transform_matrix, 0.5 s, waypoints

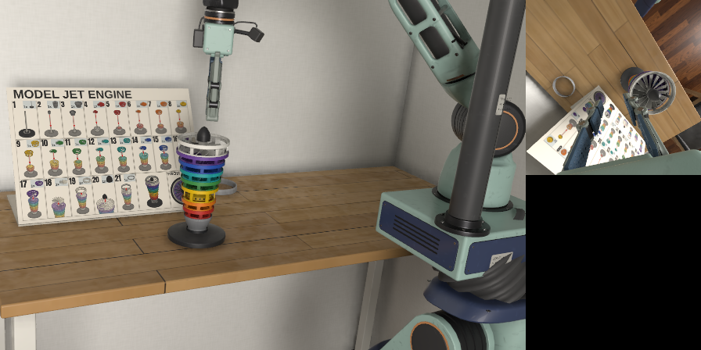R 458 360 1024, 0 0 -100, -93 37 0, 46. Base. Camera -768 911 1300, 83 -47 -30, -46 -88 10
matrix: -0.371 -0.929 0.004 0.458 -0.929 0.371 0.002 0.360 -0.003 -0.003 -1.000 1.024; gripper: 0.046
base: 0.000 0.000 0.000

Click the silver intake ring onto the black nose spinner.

matrix: -0.464 -0.886 0.006 0.561 -0.886 0.464 0.000 0.296 -0.003 -0.005 -1.000 0.987; gripper: 0.115
